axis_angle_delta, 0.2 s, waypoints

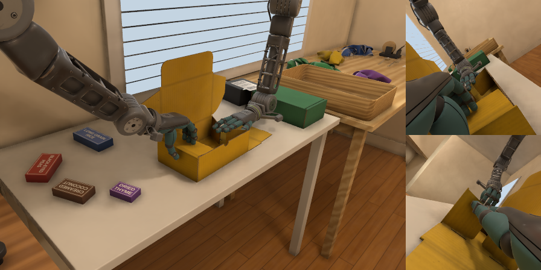R 91 -155 731, 2 61 -79, 0 79 61, 29, tips 56 104 74, 26 145 95, 4 150 106, -17 143 99. L 92 82 817, -3 -37 -93, 2 93 -37, 49, tips 15 -13 125, 21 -77 125, 4 -76 124, -12 -77 122. Base. Camera -450 680 1271, 56 -69 -46, -77 -64 4

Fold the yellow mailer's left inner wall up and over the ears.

right position: -0.1 -0.4 -0.7; rotation: -0.96 0.27 0.05 2.2; gripper: 2.6; thumb: -0.1 0.0 0.1; index: 0.3 -0.7 0.6; middle: 0.0 0.3 -0.4; ring: -0.3 -0.7 0.7
left position: -0.1 -0.2 -3.2; rotation: 1.00 -0.03 0.01 20.4; gripper: 2.3; thumb: 0.1 -1.2 -0.2; index: 0.0 0.6 0.0; middle: 0.0 0.3 0.0; ring: 0.0 0.7 0.0
base: 0.0 0.0 0.0
